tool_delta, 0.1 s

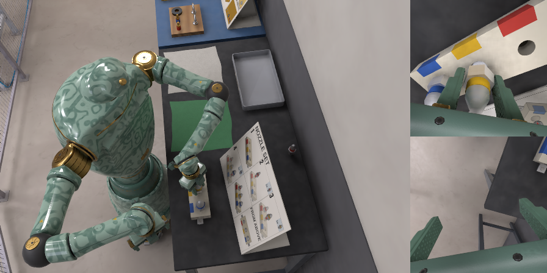R -232 1187 294, 0 100 1, 80 0 60, 110. L -86 1339 527, 15 98 -13, 59 2 81, 39. Base. Camera 1402, -4 87 50, 100 4 0

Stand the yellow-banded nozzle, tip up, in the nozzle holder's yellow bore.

R500500500 L501500505500500500490
